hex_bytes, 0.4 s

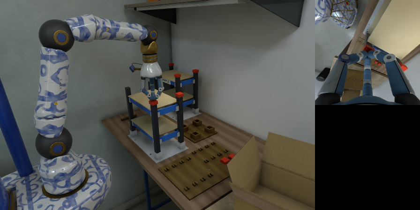R -42 337 875, 0 100 0, 85 1 53, 2, tips 0 -9 145, 8 4 145, -7 4 145. Base. Camera 649, -3 40 92, 100 7 0

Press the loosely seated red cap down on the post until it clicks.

8018038BD800800800F428007DF8198248108217D981281E800800800
